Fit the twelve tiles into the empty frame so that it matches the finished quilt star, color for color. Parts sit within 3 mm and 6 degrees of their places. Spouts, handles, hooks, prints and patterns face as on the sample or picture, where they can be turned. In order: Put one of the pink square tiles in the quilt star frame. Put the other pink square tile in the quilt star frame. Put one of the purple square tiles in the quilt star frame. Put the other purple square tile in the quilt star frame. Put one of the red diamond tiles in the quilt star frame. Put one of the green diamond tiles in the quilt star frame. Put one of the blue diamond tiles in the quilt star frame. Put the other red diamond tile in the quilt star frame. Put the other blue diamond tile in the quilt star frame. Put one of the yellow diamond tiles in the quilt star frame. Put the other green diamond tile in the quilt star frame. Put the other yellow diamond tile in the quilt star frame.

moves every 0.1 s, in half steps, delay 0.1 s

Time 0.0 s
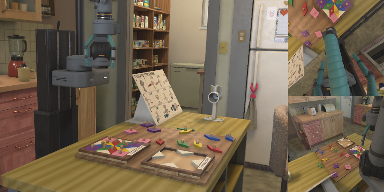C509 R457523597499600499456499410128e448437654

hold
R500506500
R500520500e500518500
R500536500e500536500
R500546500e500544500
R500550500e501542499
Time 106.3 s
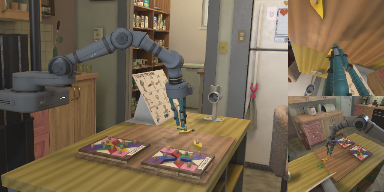C509 R548586604519597515423524441020e479492593

R519510559497504503500
R514510538497502503500
R509508522
R503506511
hold
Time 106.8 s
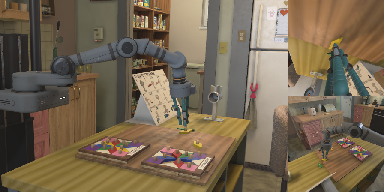C509 R552589616517598512421520443020e483502605

hold
hold
hold
R507502495
R511504491
R510508493
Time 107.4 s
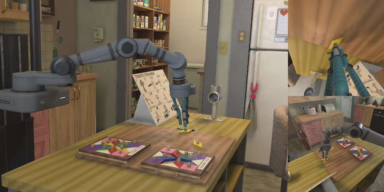C509 R553589616517598512421521443020e483503605

R507512495
R504514498
R503516500
R503512500
R500510500
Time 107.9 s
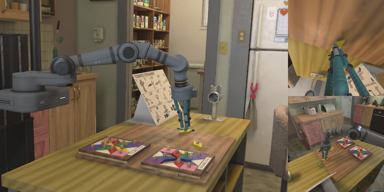C509 R554592615517598512421521443020e484507604

hold
R500504500
R500502500
hold
hold
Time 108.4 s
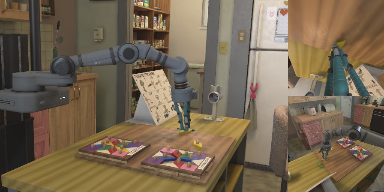C509 R554594615517598512421521443020e484508604

R500500500500500500479
hold
hold
hold
hold
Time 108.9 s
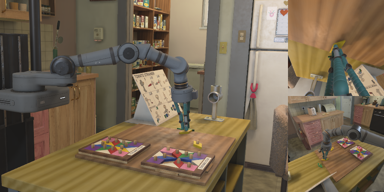C509 R554594615517598512421521443012e484508604

hold
R500496500
R498478493500504500500
R494460483500510500500
R486458459500520500500
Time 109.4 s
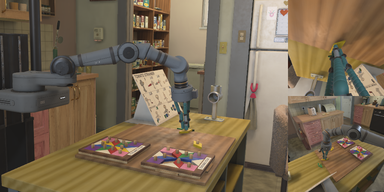C509 R554592615517598512420521443012e484506604

R478468436500530500500
R475478425500536500500
R475482425501538501500
R475486427500538503500
R476488426499538501500
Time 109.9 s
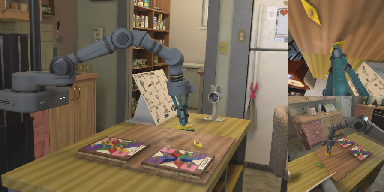C509 R549584599521598507408522468012e478491596

R476492423499536501500
R475492425500536500500
R475494425500538500500
R476494426497538500500
R476496426497538500500
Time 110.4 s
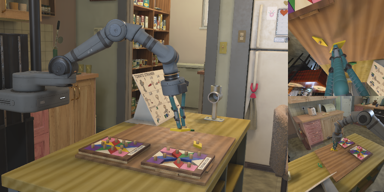C509 R542581578522598500402522502012e473484588

R476498426499536501500
R476498426500536500500
R477498424500538500500
R476500426500538500500
R475502425497538500500
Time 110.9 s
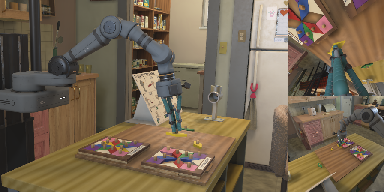C509 R535580558521597492409522536012e470482580

R476504423497538500500
R476506426499536501500
R479510429500534500500
R479514434499532499500
R482518445499528499500
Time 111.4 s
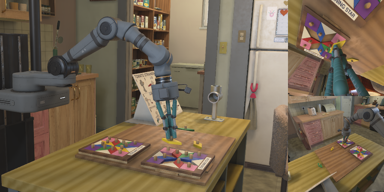C509 R528582538517597485427522565012e468484571

R486524459499520501500
R494526478499512501500
R498522493
R501512501
R500504503
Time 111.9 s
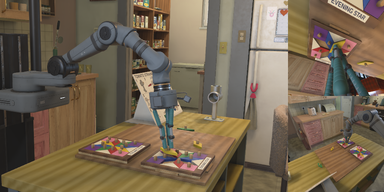C509 R525588528514597482439523576012e469488567

hold
hold
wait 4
R501502501501498499500
R501506501501496499500
R501510501
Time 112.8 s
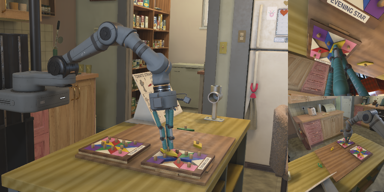C509 R525588529515597482438523575012e469488567

R500510500
R500510500
R500510500
R500508500
R500504500
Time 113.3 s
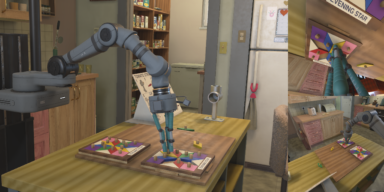C509 R525591529515597483437523575012e470490566

R500502500
hold
hold
R500502500500500500510
R500502500500500500509
hold
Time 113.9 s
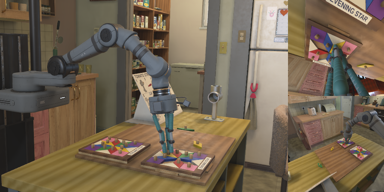C509 R525592529515597483437523575016e470490566

hold
R501490501
R502470504
R507460525500496500500
R516468562499492499500
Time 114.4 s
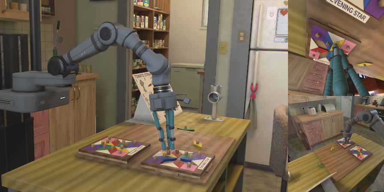C509 R526588529515597483437523575021e469488567

R526480592499488499500
R529490604499488499500
R529496601499488499500
R528500599500486497500
R528502602500486497500
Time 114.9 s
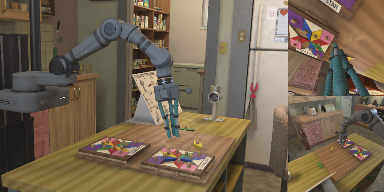C509 R533584554519597484430525567021e470484582

R529502604497488497500
R529502604497488497500
R528504602500488497500
R528506599500486497500
R529506601497486497500
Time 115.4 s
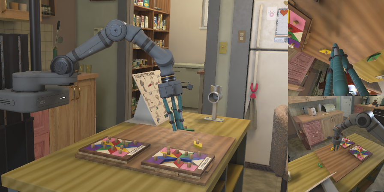C509 R541585582523596485423528557021e473484599

R529506601497488497500
R529508604498488496500
R528510602498486496500
R528510602498486496500
R528510597498488496500
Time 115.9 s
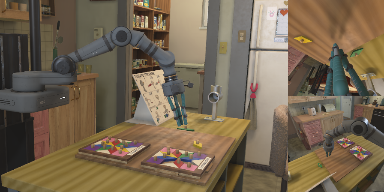C509 R549587610528595486417531547021e476490616

R526512592497488497500
R524512583497490497500
R520512570500492497500
R515510549500494497500
R510510531500494497500
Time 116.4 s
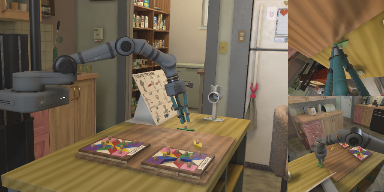C509 R555590633531594486414534538021e478501629

R505508518
R503504508
hold
hold
hold
hold
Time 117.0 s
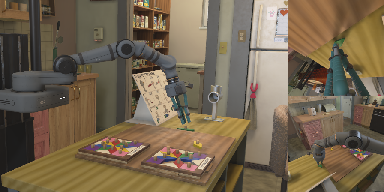C509 R557591636532594487414535536021e478504632

R501508501
R504516501
R504518501
R501518501
R500514500
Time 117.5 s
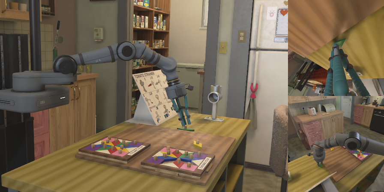C509 R557594636532594487414534537021e479506632

R500510500
R500508500
hold
hold
R500500500500500500479
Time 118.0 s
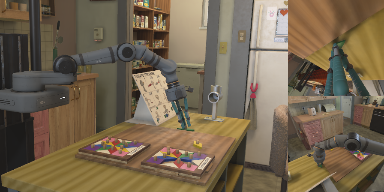C509 R557597636532594487414535536021e479508632

hold
hold
hold
hold
hold
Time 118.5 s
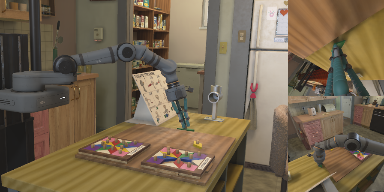C509 R557597636532594487414535536013e480508632

hold
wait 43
R500496500
R499476499
R497456492500498500500
R489450459499490501500
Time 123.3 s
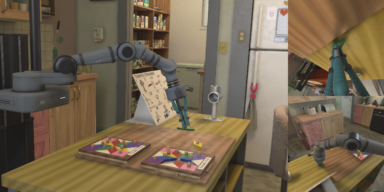C509 R557595636532594487414535536013e479506632

R482458423499484501500
R477468402501480501500
R473476396501478501500
R474480399501476501500
R474484399501476501500
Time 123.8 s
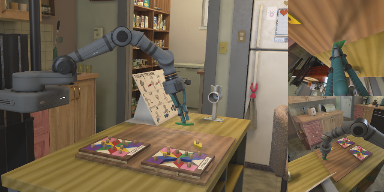C509 R552584617534594492409535523013e475488618

R474486399500478503500
R472488398500478503500
R474488399501476501500
R474490399501476501500
R473490396501476501500
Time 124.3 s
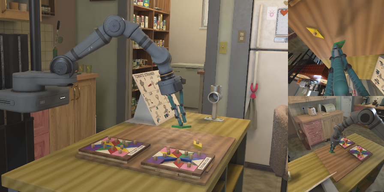C509 R545580589534594499406534502013e470479595

R475492398500476500500
R474494399500476500500
R474496399500474500500
R475496398500474500500
R475496398500476500500
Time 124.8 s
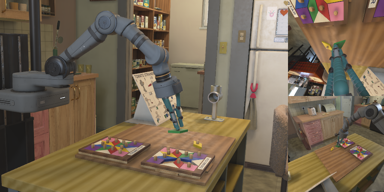C509 R537578561533594507408533481013e465478572

R475498398500476500500
R473502396500476500500
R473504396500476500500
R475508398500476500500
R477514405500478500500
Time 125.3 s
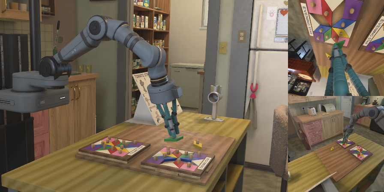C509 R529578533529594514414533461013e461485550

R478520412499480499500
R485528434499486499500
R490534458499490499500
R496532480
R500524492
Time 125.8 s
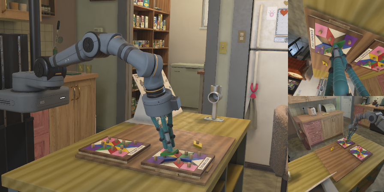C509 R524585512527594519421533447013e460500534

R501512499
hold
hold
hold
hold
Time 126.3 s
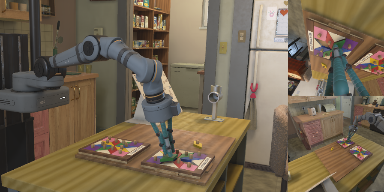C509 R524588512527595518422533447013e460502533

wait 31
R499504499501500499500
R499506499
R499506499
R500506500
R500506500
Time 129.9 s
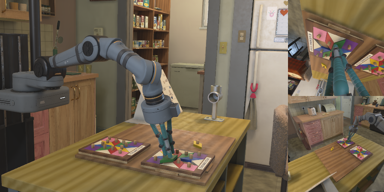C509 R524589511527594519422533447013e460502533

R500506500
R500508500
R500510500
R500510500
R500508500
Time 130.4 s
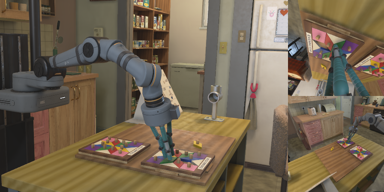C509 R524591511527594519422533447013e460503533

hold
hold
R500500500
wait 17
R500500500500500500510
R500500500500500500508
hold
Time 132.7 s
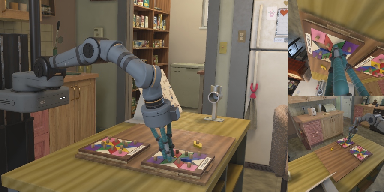C509 R524592511527594519422533447013e460504533

hold
R500490500
R501468501
R509454514500508500500
R526458543499522501500
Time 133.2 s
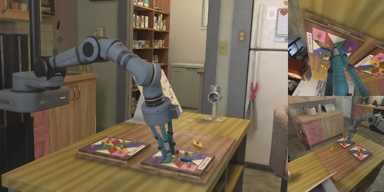C509 R524589511528594519422533447021e460502533

R541472571497532503500
R548486580497536503500
R548494577499538501500
R545500575499540499500
R547502576499538499500
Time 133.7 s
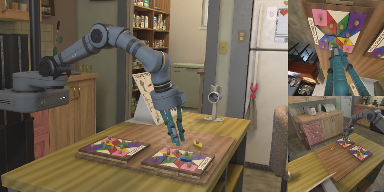C509 R535582528531595509410532471020e465491549

R547504579499538499500
R547508576500540497500
R547508576500540494500
R545510575500538494500
R544512573500536494500
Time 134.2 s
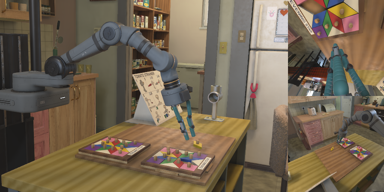C509 R547583549535594497407535505021e472488570

R541514565498532493500
R533514555498528493500
R524514542500522494500
R517512526500514497500
R510512515501508499500
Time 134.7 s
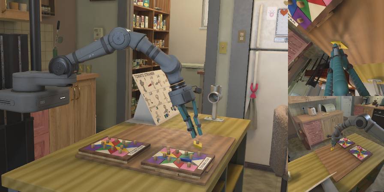C509 R558587566538591487414540530021e478493587

hold
hold
hold
hold
hold
R501508501
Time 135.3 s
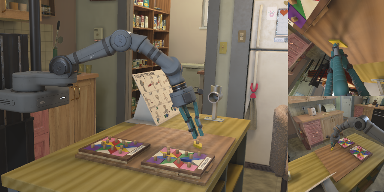C509 R559588568538591486415541533021e479495589

R501514501497500500500
R501518501
R501518501
R500514500
R500510500
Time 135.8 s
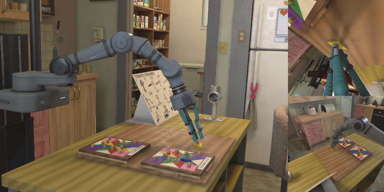C509 R559592568538591485415541533020e480497589

R500506500
hold
hold
R500500500500500500479
hold
hold
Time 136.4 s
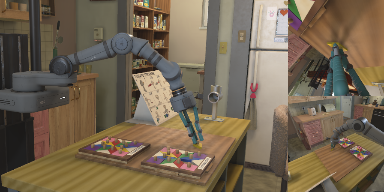C509 R559594568538591485415541533021e480498589

hold
hold
hold
R500496500
R497478494
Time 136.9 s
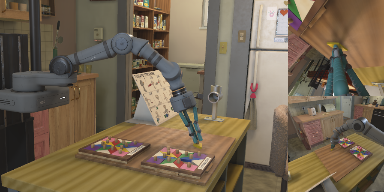C509 R559594568538591485415541533012e480498589

R494456483501496501500
R486448454501488501500
R476452423501480501500
R468464405503476500500
R467472401503474500500
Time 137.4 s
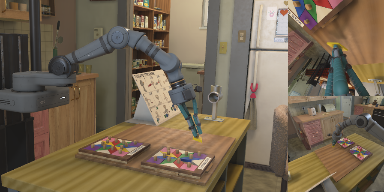C509 R556583559539591488412541526012e476491581

R466478398501472499500
R466484398500472500500
R466492398500472500500
R466498398501472501500
R470508403501474499500
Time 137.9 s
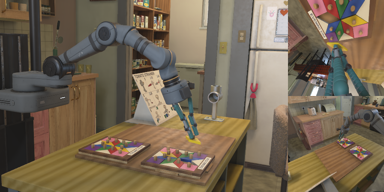C509 R547578531540592498408540503012e468489558

R473520412501478499500
R479534437500482500500
R487542461499488499500
R497538483
R500526494
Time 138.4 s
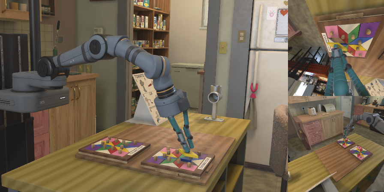C509 R540585511540592507409540486012e464502540

R500512497
R499504499
hold
hold
hold
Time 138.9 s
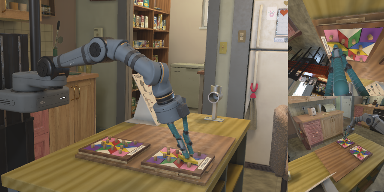C509 R540588510540591506410540486012e465503539

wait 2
R500502500
R501504501
R501506501499500501500
R501508501
R500510500
R500510500
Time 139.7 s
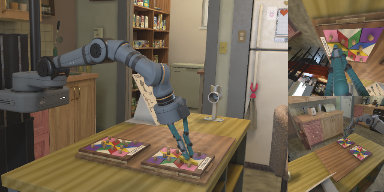C509 R540590510539592506409540486012e465504539

R499510499
R500508500
R500506500
hold
hold
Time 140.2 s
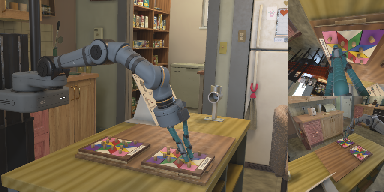C509 R540592510539592505409540486012e465505539

R500502500500500500510
R500502500500500500509
hold
hold
R500488500
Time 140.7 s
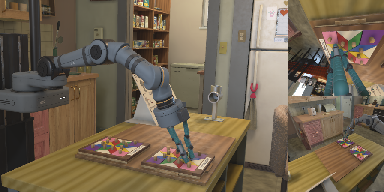C509 R540592510539592505409540486021e465505539

R500468500
R500444500
R500426500
R500422500
R499432501
